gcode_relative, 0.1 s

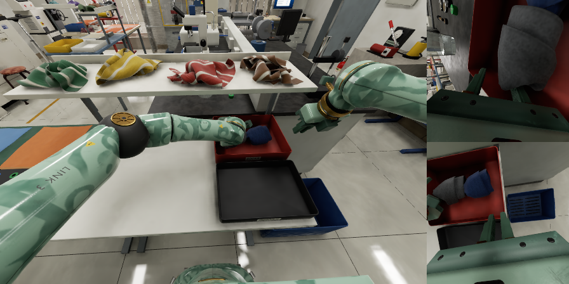R 511 -313 177, 37 4 -93, 9 -100 -1, 13. L 645 -65 50, 72 7 -69, -69 -7 -72, 52. Base. Head -3 48. Camera 173 -4 505, 67 -3 -74, -5 -100 0

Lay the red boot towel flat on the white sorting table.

T2 G91 G1 X-4.0 Y0.2 Z5.8
